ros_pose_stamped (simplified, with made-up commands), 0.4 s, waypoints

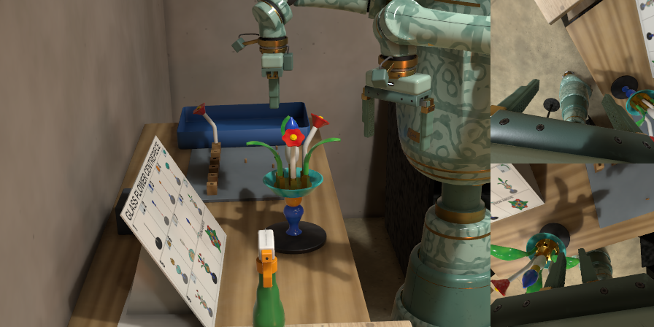R 460 -117 310, 1 2 -100, -45 -89 -2, 22. L 409 345 361, -1 0 -100, 42 -91 0, 110. Base. Camera 1118 1500 847, -31 -88 -37, -94 35 -4
right_pose: {position: {x: 0.4598, y: -0.1166, z: 0.3102}, orientation: {x: -0.973, y: 0.232, z: -0.001, w: 0.008}}
right_gripper: {position: 0.0225}
left_pose: {position: {x: 0.4091, y: 0.3447, z: 0.3607}, orientation: {x: -0.977, y: -0.215, z: 0.004, w: 0.000}}
left_gripper: {position: 0.1100}
base: {forward: 0.0000, left: 0.0000, turn_left: 0.000}

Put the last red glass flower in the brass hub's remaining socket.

right_pose: {position: {x: 0.4849, y: -0.2257, z: 0.2871}, orientation: {x: -0.844, y: 0.536, z: -0.006, w: 0.001}}
left_pose: {position: {x: 0.4090, y: 0.3449, z: 0.3607}, orientation: {x: -0.977, y: -0.215, z: 0.003, w: 0.000}}
base: {forward: 0.0001, left: 0.0001, turn_left: 0.000}
